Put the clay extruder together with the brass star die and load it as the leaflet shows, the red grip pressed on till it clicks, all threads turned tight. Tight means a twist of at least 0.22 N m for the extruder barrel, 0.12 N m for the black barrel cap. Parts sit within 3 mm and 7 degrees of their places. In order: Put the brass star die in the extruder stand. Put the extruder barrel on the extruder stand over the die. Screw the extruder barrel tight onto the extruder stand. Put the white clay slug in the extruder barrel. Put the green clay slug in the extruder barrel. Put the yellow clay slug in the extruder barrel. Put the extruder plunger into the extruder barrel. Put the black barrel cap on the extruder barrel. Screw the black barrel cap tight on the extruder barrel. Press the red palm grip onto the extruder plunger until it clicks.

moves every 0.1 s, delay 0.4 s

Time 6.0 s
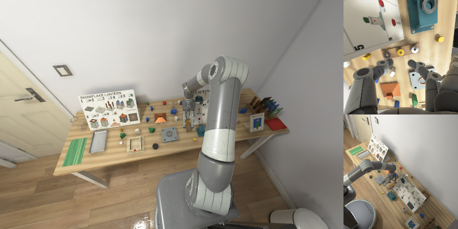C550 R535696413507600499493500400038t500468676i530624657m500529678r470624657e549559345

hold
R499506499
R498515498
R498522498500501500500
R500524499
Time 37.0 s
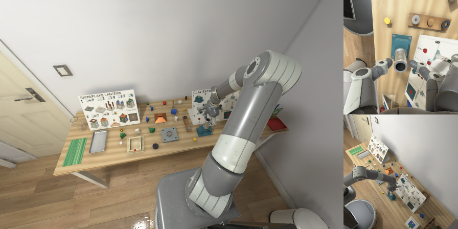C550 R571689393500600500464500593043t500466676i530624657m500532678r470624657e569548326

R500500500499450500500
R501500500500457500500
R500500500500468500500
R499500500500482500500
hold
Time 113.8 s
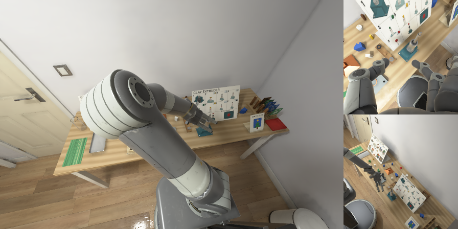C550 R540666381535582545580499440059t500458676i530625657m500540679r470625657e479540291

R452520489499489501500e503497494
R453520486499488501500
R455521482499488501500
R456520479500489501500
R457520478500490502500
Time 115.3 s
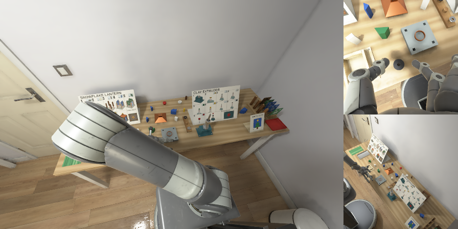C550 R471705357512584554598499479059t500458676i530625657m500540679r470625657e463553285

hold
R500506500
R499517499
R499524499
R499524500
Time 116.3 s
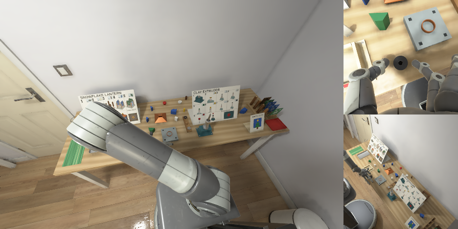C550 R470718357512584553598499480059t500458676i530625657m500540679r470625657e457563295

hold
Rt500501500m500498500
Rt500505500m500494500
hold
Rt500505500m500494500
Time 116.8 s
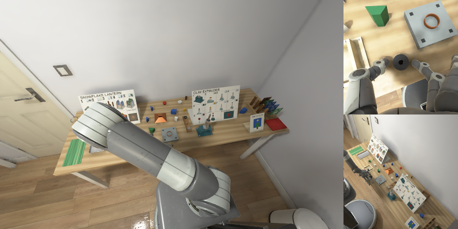C550 R470722357511584553598500480059t500458676i530625657m500540679r470625657e456567298

Rt500505500m500494500
Rt500505500m500494500
Rt500505500m500494500
Rt500505500m500494500
Rt500501500m500497499
Rt500504499i500497503m500493498r500497503
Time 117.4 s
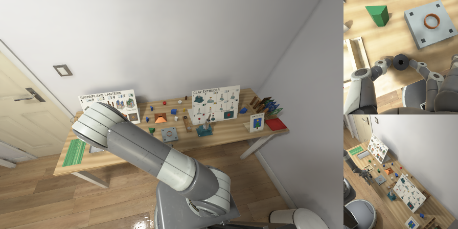C550 R470722357511584553598500480045t500463676i530625657m500532679r470625657e456567298

Rt500506498i500493506m500490496r500493506
Ri500493506r500493506
Rt500507498i500492506m500490497r500492506
Ri500492506r500492506
Ri500492506r500492506
Ri500492505r500492505
R501493501i500492505r500492505
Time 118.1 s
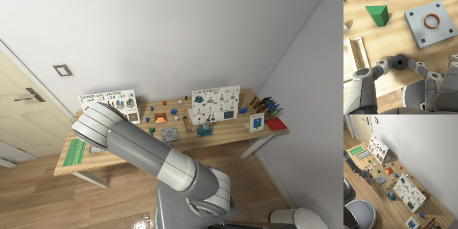C550 R470722357511584553598500480039t500466676i530619661m500528678r470619661e456567298

R503482502i500492505r500492505e506485488
R510472505500501500500i500492505r500492505e513476488
R520466510500503500500i500492504r500492505
R529464516500504500500
R534465519500504500500
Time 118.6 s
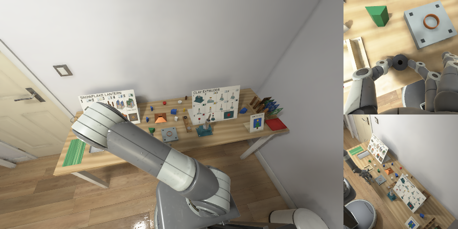C550 R470720357511584553598500480039t500466676i530607670m500528678r470608669e456566298

R536467520500505500500i500497501r500499500
R537470522500507499500
R538472524500509499500
R538474525500511500500r500498501
R539475523500512500500
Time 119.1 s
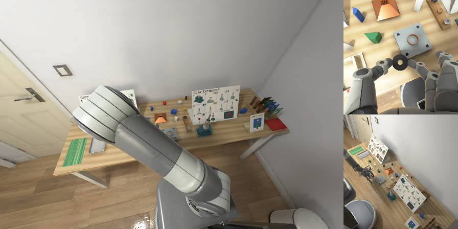C550 R482703363513584553597500475039t500466676i530597675m500528678r470598675e469551296

R539475519500513499500
R539473513501513499500
R539470506501512499500e476515476
R544471503501512499500
R546473505501512499500
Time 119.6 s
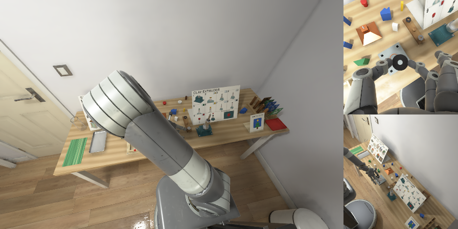C550 R503687375522584549591500459039t500466676i530595676m500528678r470597676e476543293

R546476509500511499500
R546478512500510499500
R547479513500509499500
R548481514500509499500
R547482515500509499500
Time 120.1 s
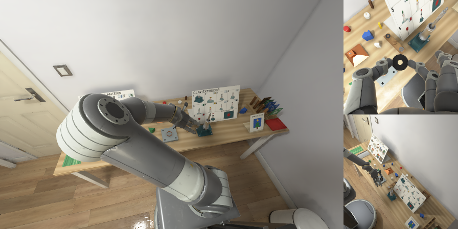C550 R526672380532584543579501439039t500466676i530595676m500528678r470596676e467549285

R547484516500509499500
R545488514501509500500
R538493512501509500500
R526502509500507500500
R512511505500504499500
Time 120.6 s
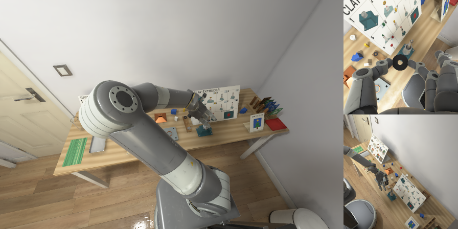C550 R550661386539584537569500427039t500466676i530595676m500528678r470596676e470550298

R504513501
hold
hold
hold
hold
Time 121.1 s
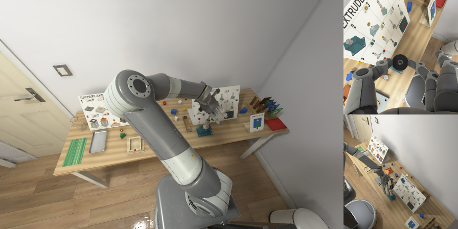C550 R570659392545584530557500418039t500466676i530595676m500528678r470596676e475554312

R499504500
R499508500
R500511501
R500513500
R500512500
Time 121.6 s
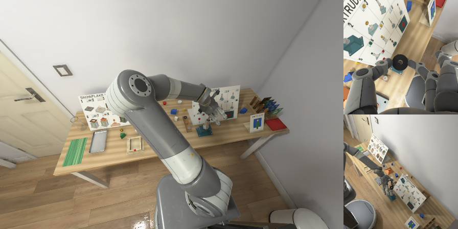C550 R570661392545584531557500418039t500466676i530595676m500528678r470596676e475554313

R500511500
R500512500
R500514500
R500518500
R500521499
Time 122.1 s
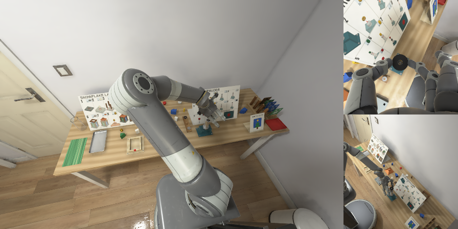C550 R570667392545584531557500418039t500466676i530595676m500528678r470596676e476555316

R500521499
R499519500
R499515500
R500511500
R500505500
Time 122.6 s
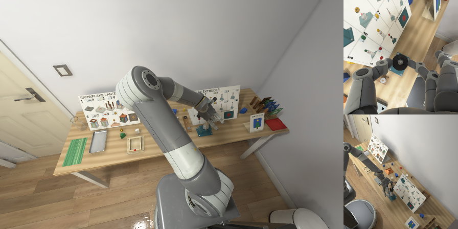C550 R570676392545584531557500418039t500466676i530595676m500528678r470596676e480556321

R500501500
hold
hold
Rt500503499m500495499
Rt500499500m500499500
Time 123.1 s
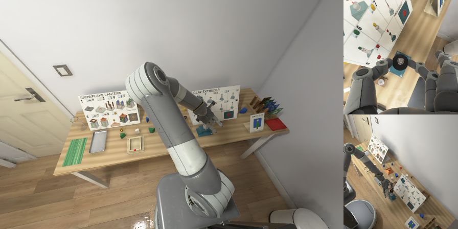C550 R570683392545584531557500418039t500467676i530595676m500528678r470596676e485556326

Rt500498500m500501500
Rt500497500m500503500
Rt500496500m500504500
Rt500495500i500508496m500507500r500508496
Rt500497500i500516491r500517490
Ri500517491r500517490
Ri500516490r500516489
Ri500513490r500513490
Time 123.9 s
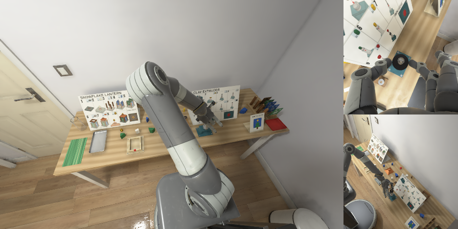C550 R570683392545584531557500418046t500463676i530595676m500532678r470596676e485555326

Ri500511491r500510492
Rr500507494
hold
hold
R501500500498497503500i500501499
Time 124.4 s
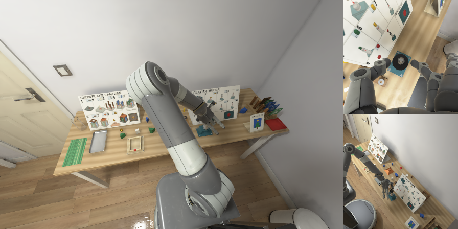C550 R570683392545584531557500418053t500461676i530618662m500537678r470619661e485555326

R501500500496493505500
R503500501494490507500
R502500501493488509500
R502500501492486510500
R503499501491486510500
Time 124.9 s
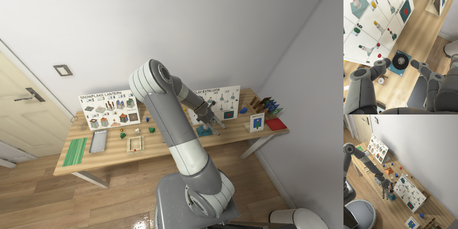C550 R570684392542586530559500419053t500461676i530624657m500537678r470624657e488554326

R503499501490486509500
R502500501490486508500
R502501502489487508500
R502501502489487507500
R501501503489487506500
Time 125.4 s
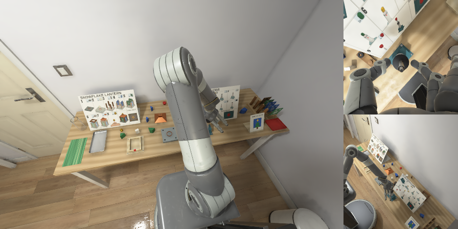C550 R570684393521595525577500436053t500461676i530624657m500537678r470624657e505547329

R501501502489487505500
R501500502491490504500
R501501501494490503500
R500500500497476502500
R500500499499461501500
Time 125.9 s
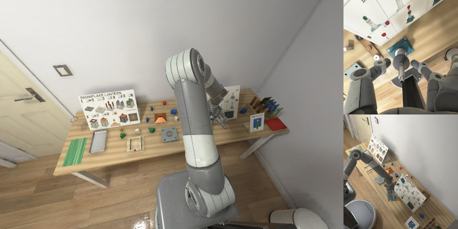C550 R571684393504600508591499458053t500461676i530624657m500537678r470624657e512550336

R500499501500462500500
R500499501500470500500
R500500500500483500500
hold
hold
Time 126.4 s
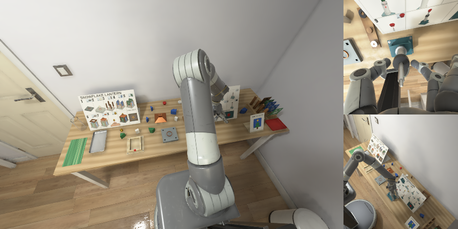C550 R571685393500600500600500504053t500461676i530624657m500537678r470624657e518552339

hold
Rt500505500m500494500
R500500500500501500500
Rm500494500
R500500500500501500500t500505500m500494500
Rt500505500m500499500
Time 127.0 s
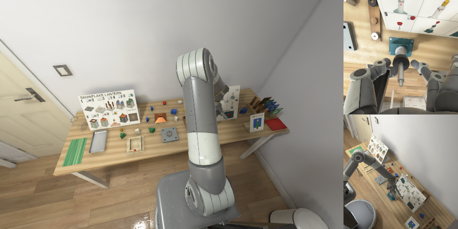C550 R571684393500600500597500525053t500461676i530624657m500537678r470624657e520551338

R499500500500503500500t500505500
R499500500500514500500t500501500m500495499
R500500500500527500500t500504499i500496504m500487497r500496504
R500500500500540500500t500508497i500493506m500481494r500493506
R500500500500548500500t500510497i500493506m500480494r500493506
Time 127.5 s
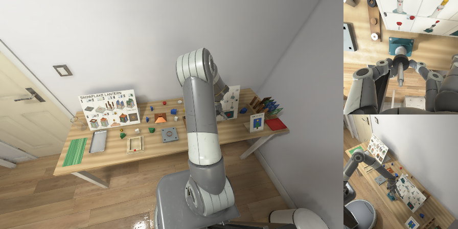C550 R571684393500600500597500523041t500468676i530624657m500532679r470624657e520551338

R499500500500551500500t500511497i500492506r500492506
R499500500500552500500i500492506r500492506
R499500500500551500500i500492506r500492506
R499500500500550500500i500492505r500492505
R499500500500549500500i500492505r500492505
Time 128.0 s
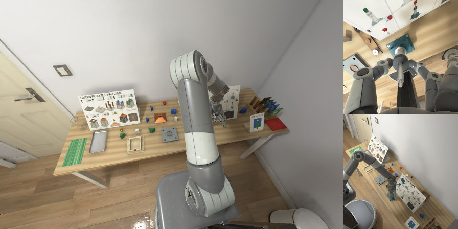C550 R571685393500600500590500457038t500469676i530618662m500530678r470618663e516553340

R499500500500549500500i500492505r500492505
R499500500500549500500i500492505r500492504
R499500500500550500500
R499500500500550500500
R499500500500549500500i500498501r500495502
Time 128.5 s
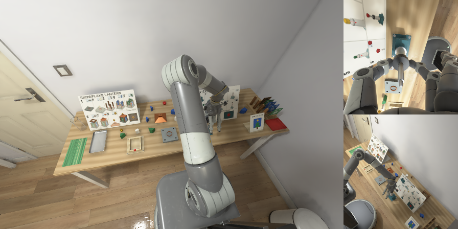C550 R571685393500600500515500401038t500469676i530606671m500530678r470606671e509558342

R499500500500549500500e487512504
R499500500500549500500
R499500500500549500500
R500500500500548500500
R500500500500547500500
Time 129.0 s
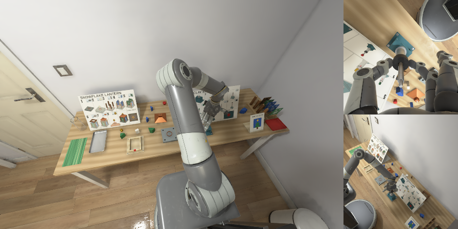C550 R571685393500600500435500424038t500468676i530600675m500529678r470598675e504562343

R500500500500547500500
R500500500500547501500
R500500500500547501500e495507502
R500499500500548500500
R499500500500548500500
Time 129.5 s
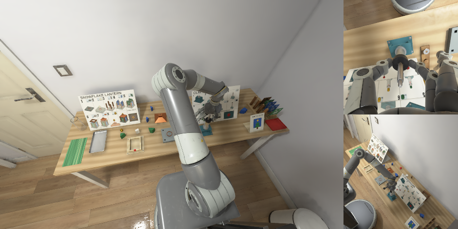C550 R571685393501600500401501515038t500468676i530599675m500529678r470595676e500566345

R500500500500547500500
R500499500500542500500
R499500499500535500500
R499500499500523500500
hold
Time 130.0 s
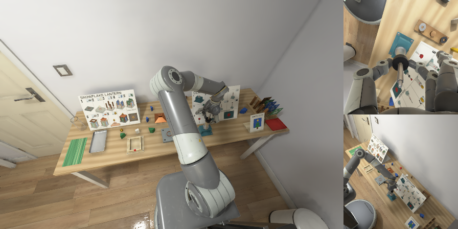C550 R571685393500600500444500583038t500468676i530599675m500529678r470595676e498569346

hold
Rt500511497i500499500m500484495
Rt500505499m500493498
R500499500500498500500t500499500i500501500m500501500
R500499500500496500500t500498500i500501500m500501500
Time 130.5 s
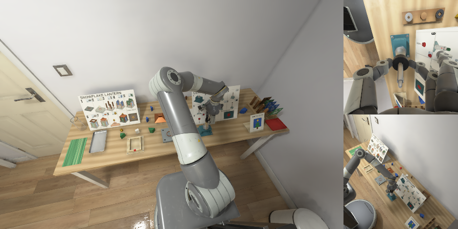C550 R571685393501600500495500600038t500468676i530599675m500529678r470595676e497570346

R499500500500486500500t500497500m500502500
R499500500500473500500t500496500m500503500
R500500500500462500500t500494500i500509494m500506500r500511494e507492498
R501500499500455500500i500517489r500517491
R501500500500453500500t500498500i500519487m500503500r500517490
R500500500500453500500i500516489r500516490
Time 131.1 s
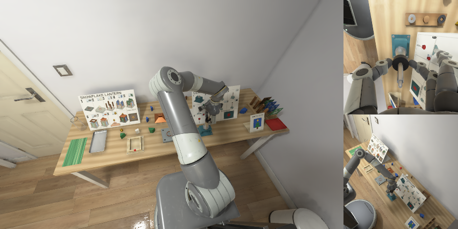C550 R571685393500600500479500598043t500465676i530599675m500532678r470595676e497570346

R500499500500453500500i500510492r500513490
R500500499500452500500i500506495r500510492
R500500500500453500500
R500500500500453500500i500502498r500503497
R500500500500452500500r500503497
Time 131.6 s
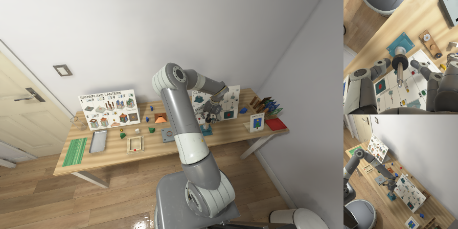C550 R571685393500600500417500555052t500461676i530618663m500537679r470614666e500566345

R500500500500451500500r500505496e503496499
R500499500500451500500r500505496
R500500500500451500500
R501500500500451500500r500504497
R500500500500450500500
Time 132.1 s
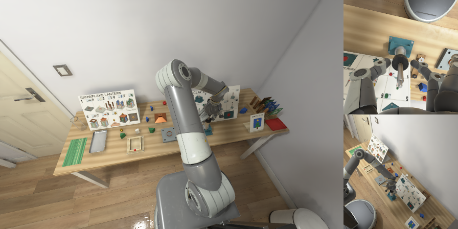C550 R571685393500600500409500459052t500461676i530624657m500537679r470619662e504563344

R499499500501450500500
R500499500501451500500
R500500500500451500500
R500500500500450500500
R500500500500450500500
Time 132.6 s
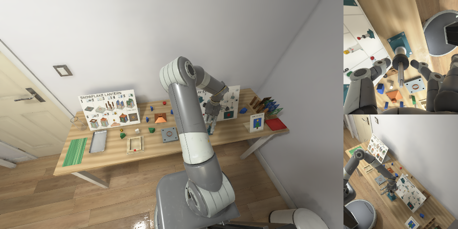C550 R571685393500600500481500402052t500461676i530624657m500537679r470624658e507560343

R500499499500450500500
R500500500500449500500
R500500500500448500500
R500500500500449500500
R500499499500455500500
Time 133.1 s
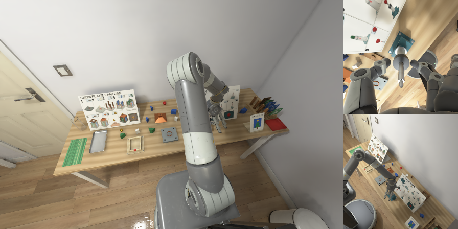C550 R571685393500600500570500428052t500461676i530624657m500537679r470624658e513555341

R500499500500463500500
R500500500500477500500
hold
R500500500500499500500
hold
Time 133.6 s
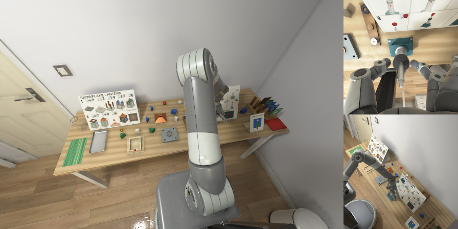C550 R571685393500600500599500512052t500461676i530624657m500537679r470624658e520551338

Rt500502500m500497500
Rt500505500m500494500
R500500499500501500500t500505500
Rt500505500m500494500
R500500500500501500500t500505500m500499500
R500500500500502500500t500505500m500499499
